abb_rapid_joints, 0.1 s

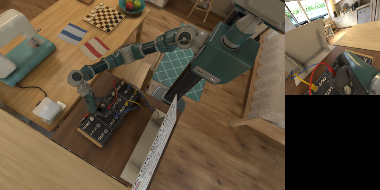R joints 27 45 -1 72 105 -94 -9, 503 -293 110, -39 74 -55, 88 47 0, 7, tips 18 26 107, 19 51 108, 7 45 63, -10 43 56, -22 41 51. Torso joints 654. Base. Camera 616 -125 796, -38 -10 -92, -55 83 13
MoveAbsJ [26.5,45.5,-0.5,71.9,105.5,-94.4,-9.3], vmax, fine, tool0;
g_MoveTo 6.6;
Set_thumb [17.8,26.4,107.2];
Set_index [19.3,50.8,107.7];
Set_middle [6.6,45.1,62.8];
Set_ring [-9.7,42.9,55.6];
Set_little [-21.7,41.4,50.9];
Set_torso [653.7];
Set_base [0.0,0.0,0.0];

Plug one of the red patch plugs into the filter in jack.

MoveAbsJ [26.7,45.2,-0.8,71.6,105.2,-94.3,-9.6], vmax, fine, tool0;
g_MoveTo 0.0;
Set_thumb [18.1,29.1,105.4];
Set_index [20.3,44.0,103.5];
Set_middle [6.6,44.3,63.1];
Set_ring [-9.7,42.6,55.6];
Set_little [-21.0,40.6,51.5];
